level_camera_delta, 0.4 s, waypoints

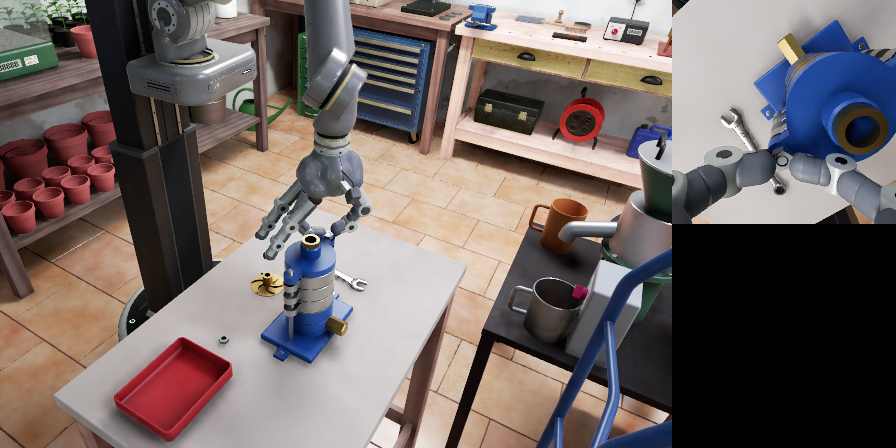R 10 529 714, 0 100 0, -94 0 -35, 9, tips 0 -18 157, 30 115 165, 0 14 159, -30 115 165. Camera 713, 3 58 82, 100 -5 0

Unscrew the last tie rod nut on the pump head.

R499501500501521500506t500497500i500501500m500503500r500501499
